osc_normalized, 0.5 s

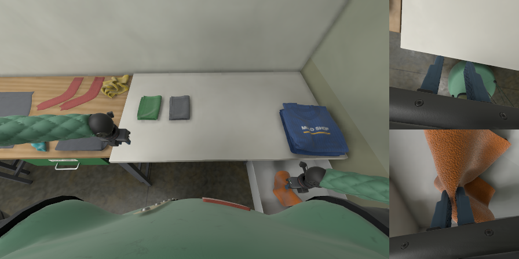R 307 -512 786, 0 8 -100, 0 -100 -8, 9. L 476 343 992, 17 0 -99, 0 -100 0, 32. Base. Head 0 58. Camera 126 -1 1675, 53 0 -85, 0 -100 0

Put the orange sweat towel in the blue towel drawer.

[0.003, 0.235, -0.062, -0.198, -0.006, 0.001, 0.91, 0.000, 0.002, -0.001, 0.000, 0.000, 0.000, 0.41, 0.000, 0.000, 0.000, 0.000, 0.000]
